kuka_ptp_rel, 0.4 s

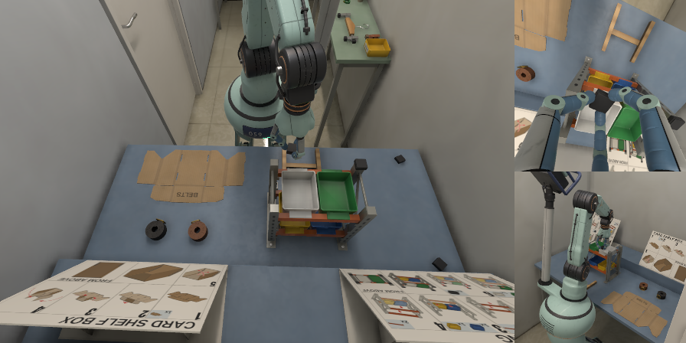R joints -16 -5 118 -1 58 -62, 334 101 305, 1 3 -100, 19 98 3, 26, tips 0 -17 145, 19 11 146, -21 12 145. Torso joints 249. Base. Camera 738 30 842, -52 -3 -86, -3 100 -2

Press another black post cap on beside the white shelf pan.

PTP_REL {A1 7.65, A2 1.92, A3 -2.79, A4 1.95, A5 0.80, A6 -18.34}
GRIP(11.0)
